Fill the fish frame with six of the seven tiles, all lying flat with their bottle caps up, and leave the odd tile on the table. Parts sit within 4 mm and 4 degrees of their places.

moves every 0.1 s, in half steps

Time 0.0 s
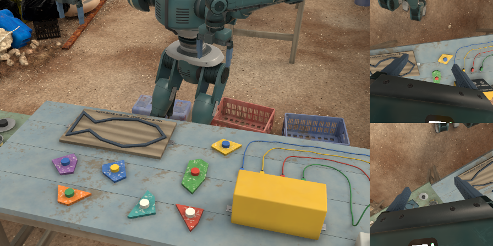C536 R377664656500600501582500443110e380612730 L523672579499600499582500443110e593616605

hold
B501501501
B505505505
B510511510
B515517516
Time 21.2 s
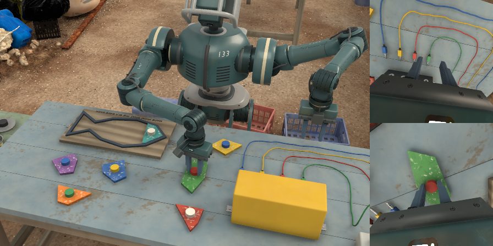C536 R504739504500600500409500543029e448688554 L600705507500600500596500474044e642649569

R493454506500494500500
R482434517500482500500
R458434534500468500500
R428454557500452500500
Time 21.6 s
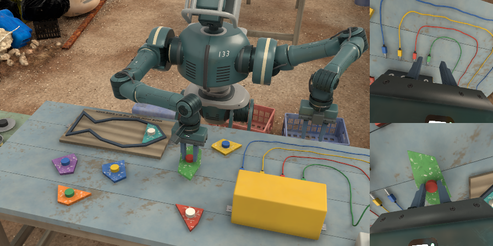C536 R498727509500600500404500527029e442683555 L600705507499600500596500474044e642649569

R410476572500440500500
R403490578500430500500
R403498578501424502500
R403502578502420501500
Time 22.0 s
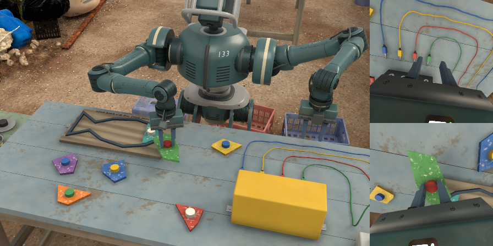C536 R478725525500600499403500476029e421683567 L600705507499600500596500474044e642649569

R401502579502418501500
R401500579500416500500
R402500581500416500500
R402502581501416502500
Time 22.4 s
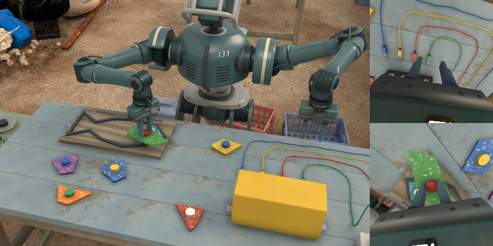C536 R458724542500600499434500425029e403684586 L600705507499600500596500474044e642649569

R403502578501418502500
R403502578502422501500
R401502579502426501500
R401504579501432502500
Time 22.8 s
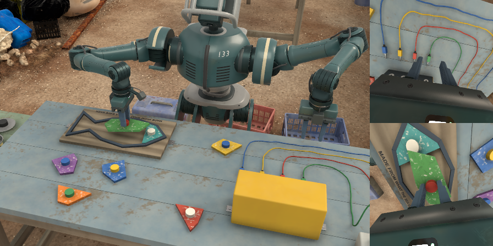C536 R438725558500600500483500401029e392685612 L600705507499600500596500474044e642649569

R410510574501446502500
R422520565501462502500
R446526544500476500500
R471526522
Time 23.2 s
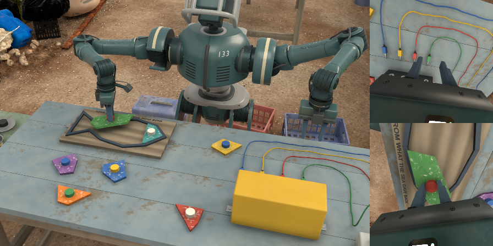C536 R424729570500600499508499400029e391684636 L600705507499600500596500474044e642649569

R491520506
R500512500
R500506500
hold
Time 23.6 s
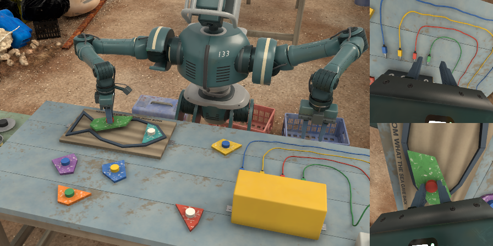C536 R423732570500600500508500400029e391684638 L600705507500600500596500474044e642649569

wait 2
R502500499500498500500
R504504499
R504508499
R502512499
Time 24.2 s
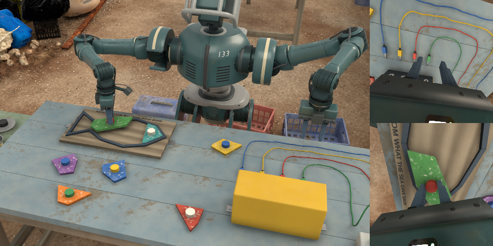C536 R424733570500600500509500400029e391684638 L600705507500600500596500474044e642649569

R500514500
R499514502
R497510503
R496508501
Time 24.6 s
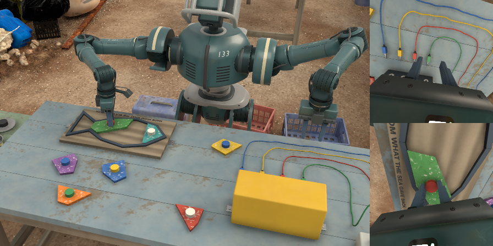C536 R423735570500600500509500400029e391684638 L600705507500600500596500474044e642649569

R496504501
hold
hold
hold
R500504500500500500515
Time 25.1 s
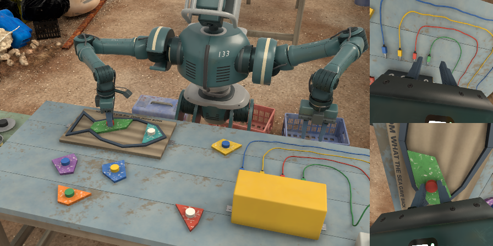C536 R423736570500600500509500400029e391684639 L600705507500600500596500474044e642649569

hold
hold
hold
R500490500
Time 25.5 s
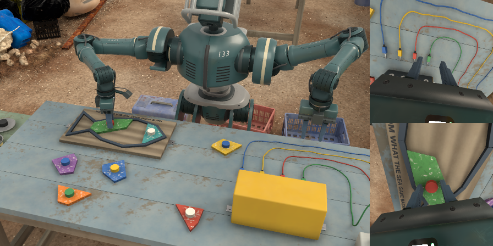C536 R423736570500600500509500400044e391684639 L600705507500600500596500474044e642649569

R500474500
R512464482500502500500
R533466456501508498500
R552476426500514494500e497504397
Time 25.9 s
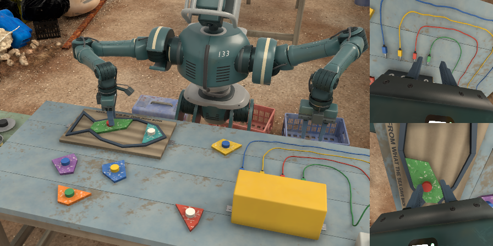C536 R426730566501600500506500400044e390685632 L600705507500600499596500474044e642649569

R568488407499522490500
R573494397499530488500
R577500394498534486500
R576500392498536486500
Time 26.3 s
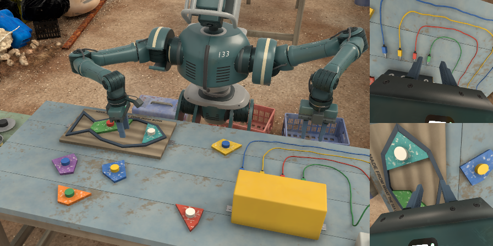C536 R443728543510600499483500401044e393686607 L600705507500600499596500474044e642649569

R576500392496538485500
R578500392493540483500
R576500390491540484500
R576500390492540486500
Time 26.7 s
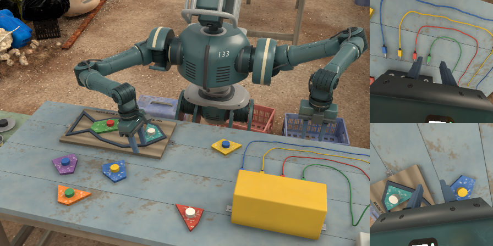C536 R459728520519598491456500410044e403689587 L600705507500600499596500474044e642649569

R573500389492542486500
R573500389489542484500
R573498389488542487500
R573498389487540489500
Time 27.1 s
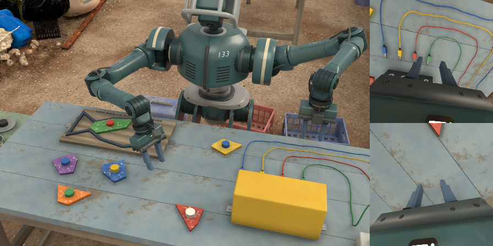C536 R475728497524595479432501427044e416690571 L600705507500600499596500474044e642649569

R571498387487540489500
R569500388487538489500
R569500388485534492500
R568504392486530495500
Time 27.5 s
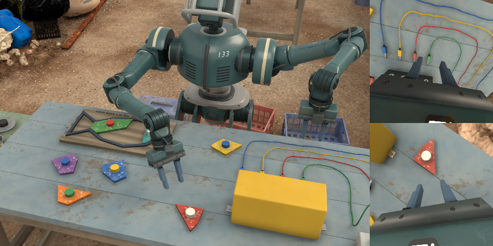C536 R490728474523591465415501447044e435689558 L600705507500600499596500474044e642649569

R560510403489526497500
R552516415491520496500
R535524439493512498500
R519528464
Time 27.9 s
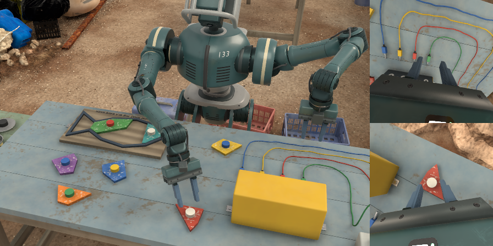C536 R500732459520589458410500457044e458688552 L600705507500600500596500474044e642649569

R503524482
R500514494
R499506498
hold
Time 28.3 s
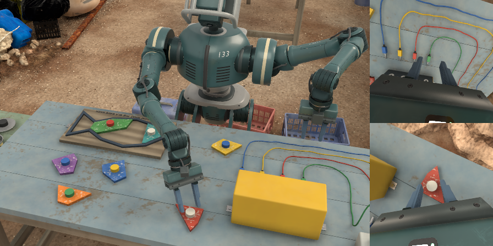C536 R501734458520588457410500457044e463689551 L600705507500600500596500474044e642649569

hold
hold
R500512500
R499522498
R499524498
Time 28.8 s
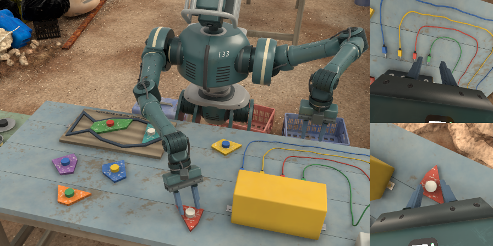C536 R501737457520588457410500457044e463690551 L600705507500600500596500474044e642649569

R500516500
R500508500
hold
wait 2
R500500500500500500460
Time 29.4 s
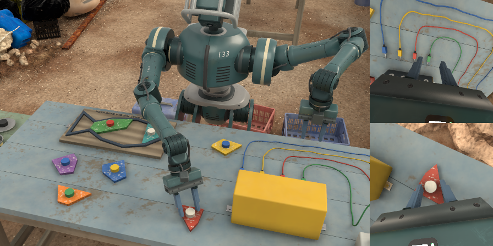C536 R501739457520588457410500457044e463691551 L600705507500600500596500474044e642649569

R500500500500500500460
R500500500500500500460
R500500500500500500466
hold
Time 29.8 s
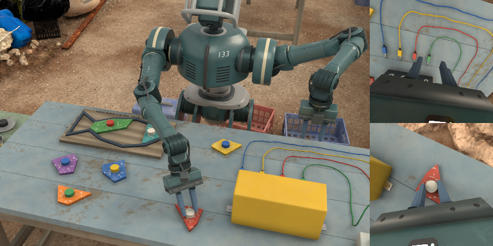C536 R501739457520588457410500457029e463691551 L600705507500600500596500474044e642649569

hold
R500490500
R500474500
R492452508500506500500
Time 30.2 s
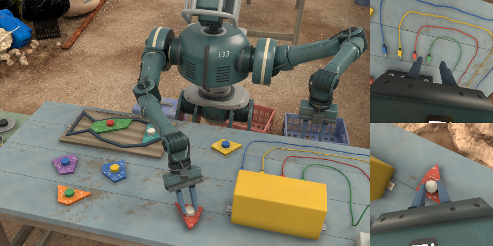C536 R501735458520588457409500458028e463690551 L600705507500600500596500474044e642649569

R478434527500514500500
R461436548500524500500
R446458567500532500500
R437482580502536499500
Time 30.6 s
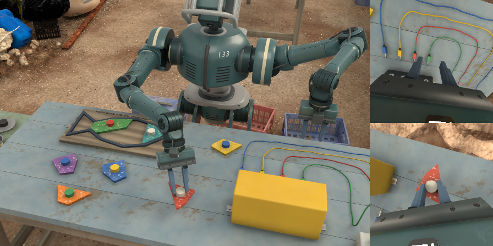C536 R492725469511588454403499476028e445686554 L600705507499600500596500474044e642649569

R426492593502544499500
R419498605502554499500
R414500611502562499500
R412502611502564499500
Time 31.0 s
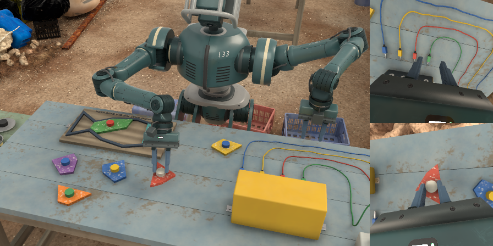C536 R475724490493588453401500515028e425685564 L600705507499600500596500474044e642649569

R413502613502566499500
R413502615502568499500
R411502615502568499500
R413502615502568499500e449492555
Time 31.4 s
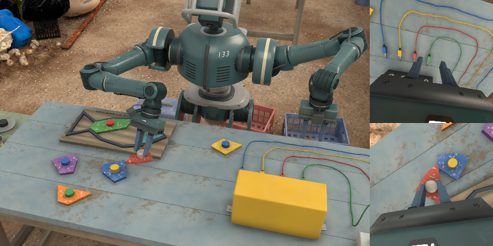C536 R456724514473588461419501558028e411686576 L600705507499600500596500474044e642649569

R413502615502566501500e448470562 Le502502499
R415500614502562501500e453446569
R416500616502558499500e450450582 Le498492501
R416504616502554499500e453468592
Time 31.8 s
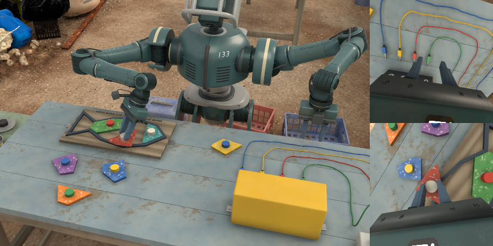C536 R439724538459588476451501587028e400678591 L600705507500600500596500474044e642649569

R422512610502544499500e458482597
R431522598502534499500 L500500500
R455528564502520499500
R477530531
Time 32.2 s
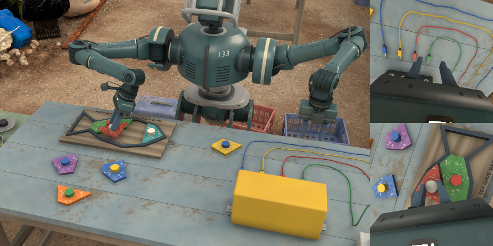C536 R427729555456588485470501595028e393677609 L600705507500600499596500474044e641648570

R494522508
R499512502
hold
R500502500
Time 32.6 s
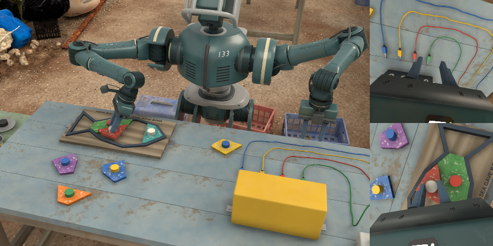C536 R426731555455588486470500595028e392679610 L600705507500600500596500474044e641648570

hold
hold
R496502499
R492504500
R494508502500498500500
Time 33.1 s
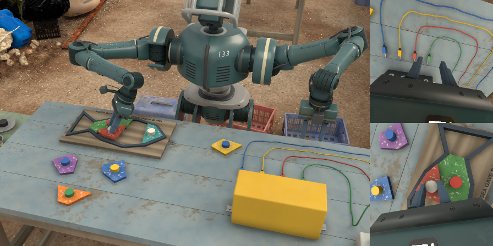C536 R425732555455588486470500595028e392679611 L600705507500600500596500474044e641648570

R498512501
R500514500
R498514501
R496512501
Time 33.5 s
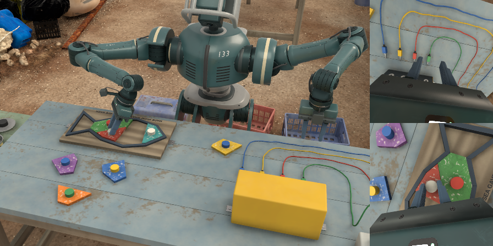C536 R425735556456588485469500595028e392680612 L600705506500600500596500474044e641648570

R496508501
R496504499
hold
hold
hold
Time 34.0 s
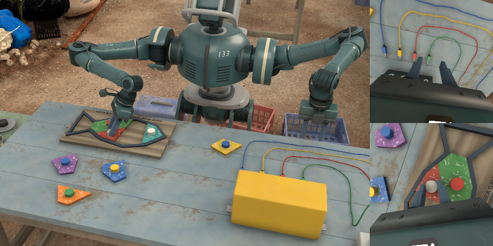C536 R425735555455588485469500595028e392680612 L600705507500600499596500474044e641648570

R500504500500500500516
hold
hold
hold
